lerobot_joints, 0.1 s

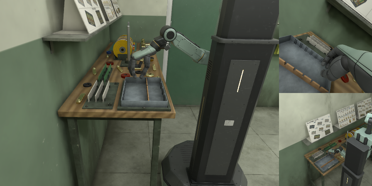R joints -105 -1 123 -5 -79 11, -51 473 65, -6 11 -99, -7 99 12, 14, tips 19 40 149, 31 72 150, 9 73 150, -13 49 79. Torso joints 676. Base. Camera -996 458 407, 90 1 -43, 2 -100 2
{"j1.pos": -105.2, "j2.pos": -1.1, "j3.pos": 123.1, "j4.pos": -5.3, "j5.pos": -78.6, "j6.pos": 11.1, "grip.pos": 12, "thumb_x.pos": 19.1, "thumb_y.pos": 39.9, "thumb_z.pos": 148.8, "index_x.pos": 31.1, "index_y.pos": 72.2, "index_z.pos": 150.2, "middle_x.pos": 8.6, "middle_y.pos": 73.1, "middle_z.pos": 150.0, "ring_x.pos": -13.4, "ring_y.pos": 48.6, "ring_z.pos": 79.3, "t1.pos": 676.2, "forward.pos": 0.0, "left.pos": 0.0, "turn_left.pos": 0.0}

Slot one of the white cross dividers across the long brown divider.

{"j1.pos": -106.1, "j2.pos": 3.9, "j3.pos": 115.3, "j4.pos": -4.8, "j5.pos": -70.4, "j6.pos": 10.7, "grip.pos": 12, "thumb_x.pos": 19.3, "thumb_y.pos": 40.4, "thumb_z.pos": 148.3, "index_x.pos": 31.1, "index_y.pos": 72.2, "index_z.pos": 150.2, "middle_x.pos": 8.6, "middle_y.pos": 73.2, "middle_z.pos": 149.9, "ring_x.pos": -13.5, "ring_y.pos": 48.5, "ring_z.pos": 78.9, "t1.pos": 676.2, "forward.pos": 0.1, "left.pos": 0.0, "turn_left.pos": 0.0}
